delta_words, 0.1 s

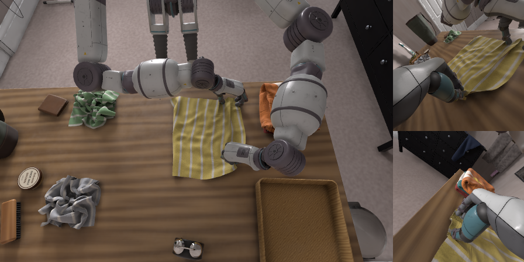R 103 840 522, 1 100 0, 100 -1 2, 41, tips 22 27 153, 29 89 155, 6 89 155. L 95 801 238, -4 100 3, 95 5 -30, 0, tips 21 -48 154, 30 -63 154, 11 -63 156. Base. Camera 1641, -5 91 41, 100 6 0

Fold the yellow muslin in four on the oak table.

R left 1 down 2 tipaway 0 close 2t500501500i500498500m500499500 L right 0t505459480i498522488m496515492 B500500500
